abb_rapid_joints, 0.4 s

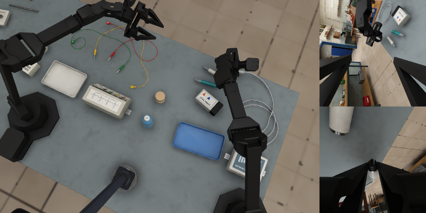R joints 33 52 49 -32 76 113, 608 -235 37, 36 -38 -85, 91 35 23, 15. L joints 23 21 81 70 52 16, 522 105 248, 21 -90 -39, -31 31 -90, 66. Camera 45 -130 1106, 25 12 -96, 43 -90 0
T_ROB_R: MoveAbsJ [33.4,52.0,48.6,-32.3,75.8,113.1], vmax, fine, tool0;
T_ROB_R: g_MoveTo 14.5;
T_ROB_L: MoveAbsJ [23.5,21.0,80.6,70.1,52.0,16.2], vmax, fine, tool0;
T_ROB_L: g_MoveTo 66.0;

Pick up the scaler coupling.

T_ROB_R: MoveAbsJ [33.5,42.7,57.7,-37.4,63.4,111.6], vmax, fine, tool0;
T_ROB_R: g_MoveTo 4.5;
